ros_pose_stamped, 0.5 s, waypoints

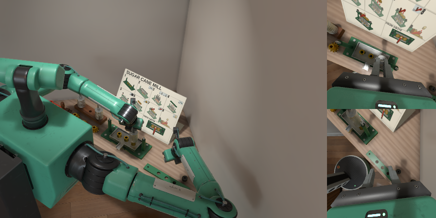R 485 -306 173, 23 33 -91, 83 -56 0, 41. L 555 -45 146, 41 11 -91, 26 -96 0, 11. Base. Camera -395 -699 1443, 63 33 -71, 54 -84 8
right_pose: {position: {x: 0.4851, y: -0.3062, z: 0.1729}, orientation: {x: -0.866, y: -0.456, z: -0.183, w: 0.097}}
right_gripper: {position: 0.0411}
left_pose: {position: {x: 0.5550, y: -0.0449, z: 0.1459}, orientation: {x: -0.967, y: -0.130, z: -0.215, w: 0.029}}
left_gripper: {position: 0.0107}
base: {forward: 0.0000, left: 0.0000, turn_left: 0.000}

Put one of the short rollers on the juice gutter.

right_pose: {position: {x: 0.4850, y: -0.3060, z: 0.1730}, orientation: {x: -0.866, y: -0.456, z: -0.182, w: 0.096}}
left_pose: {position: {x: 0.5543, y: -0.0453, z: 0.1358}, orientation: {x: -0.967, y: -0.130, z: -0.216, w: 0.030}}
left_gripper: {position: 0.0000}
